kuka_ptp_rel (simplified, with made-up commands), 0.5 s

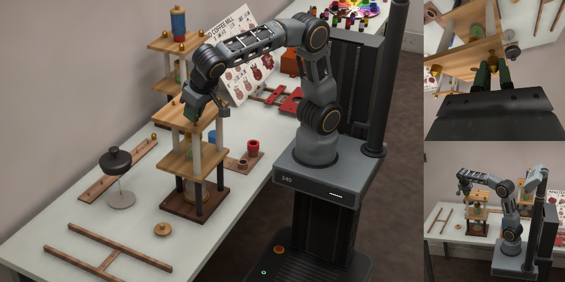R joints 25 8 86 -20 79 74, 435 -241 1224, -4 -34 -94, 99 -11 0, 19. Torso joints 524. Base. Camera 1491 477 2006, -70 -44 -57, -51 86 -3

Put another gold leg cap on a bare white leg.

PTP_REL {A1 -0.01, A2 0.03, A3 1.56, A4 -0.11, A5 -1.49, A6 0.55}
GRIP(0.0)
